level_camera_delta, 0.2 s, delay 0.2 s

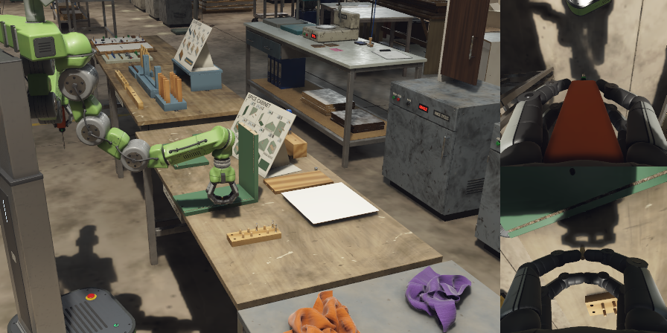R -100 925 1863, 0 100 0, 99 0 12, 2, tips 18 -10 130, 18 8 130, -18 6 129, -18 -6 129. L -892 842 2541, 0 100 0, -97 0 -25, 35, tips 19 25 145, 18 -26 146, -18 -25 146, -18 26 146. Base. Camera 988, 0 39 92, 100 0 0

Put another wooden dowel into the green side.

R483503586501474500498t500509494i500486492m500488493r500512493 L500499500500500500485t499468485i501543478m501543476r501457477 B500500500
